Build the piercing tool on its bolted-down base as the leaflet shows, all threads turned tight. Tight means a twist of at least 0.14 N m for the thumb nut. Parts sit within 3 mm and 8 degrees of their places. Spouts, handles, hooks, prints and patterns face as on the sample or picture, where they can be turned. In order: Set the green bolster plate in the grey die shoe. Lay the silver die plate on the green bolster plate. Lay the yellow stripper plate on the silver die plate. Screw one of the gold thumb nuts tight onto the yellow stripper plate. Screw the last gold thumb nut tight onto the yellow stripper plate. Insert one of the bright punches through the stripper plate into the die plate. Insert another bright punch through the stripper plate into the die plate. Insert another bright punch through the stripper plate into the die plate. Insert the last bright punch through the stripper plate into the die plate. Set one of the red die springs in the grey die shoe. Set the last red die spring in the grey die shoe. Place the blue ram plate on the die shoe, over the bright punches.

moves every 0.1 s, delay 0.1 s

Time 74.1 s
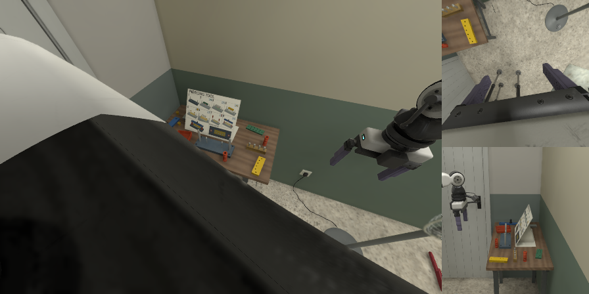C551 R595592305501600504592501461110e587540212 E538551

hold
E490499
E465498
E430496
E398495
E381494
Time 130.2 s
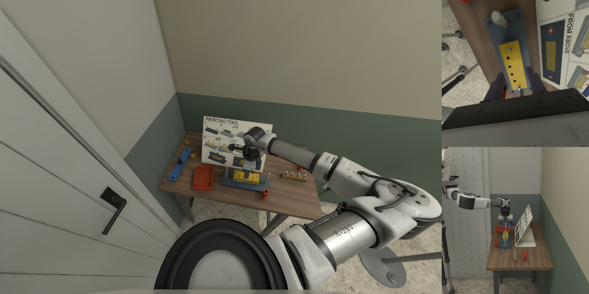C549 R530652346501600501520499598047e585576276 E500549

R474471514500498500500
R468479517
R460487522500498500500
R451494527500498500500
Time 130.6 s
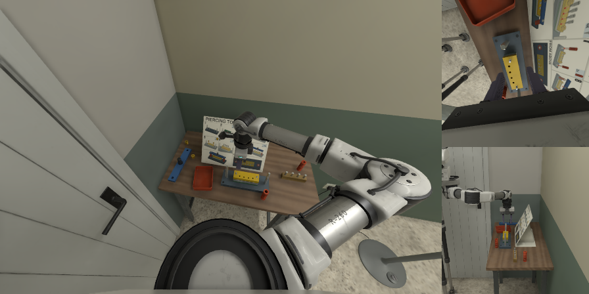C548 R519641352501600501518499598047e582569285 E500549

R444498531500497500500
R440500532500497500500
R439501532500497500500e457508551
R439501532501497500500
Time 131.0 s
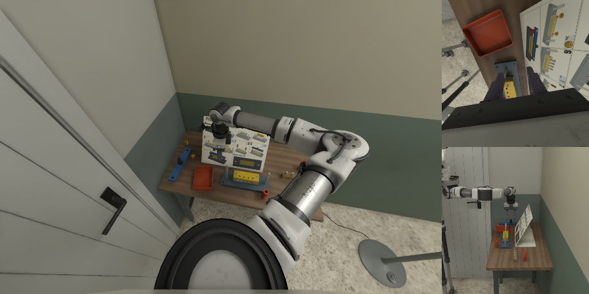C548 R493640366501600500513500599047e564570311 E500549

R443502531501497500500
R448503529
R455508525500498500500
R461515521
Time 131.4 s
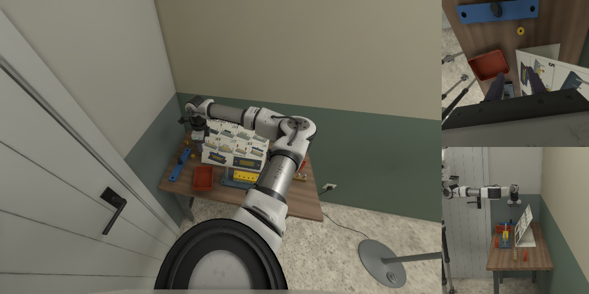C549 R474641376501600501511499599047e550572323 E500549

R468524518501498500500
R474532514
R482539510
R489543506
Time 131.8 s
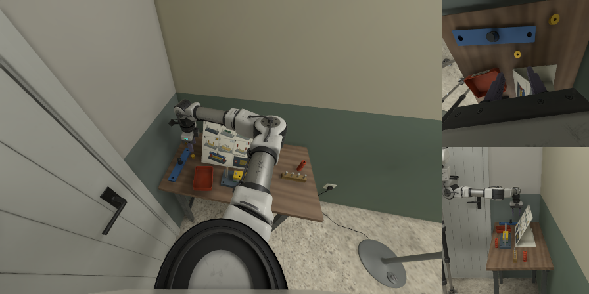C549 R461653383501600501508499600047e533580332 E500549

R495540503
R498530501500499501500
R500517501
hold
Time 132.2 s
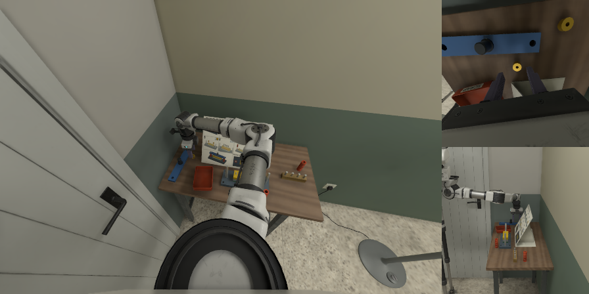C549 R460666384500600501508499600047e530586332 E500549

hold
hold
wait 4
R499506502500500500490
R499512503
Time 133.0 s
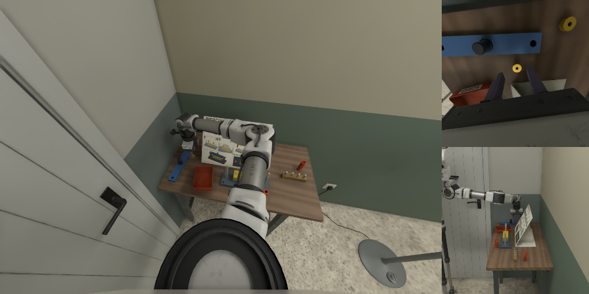C549 R460666384500600501507499600047e531587332 E500549

R499518503
R500519502
R500515501
R500509500
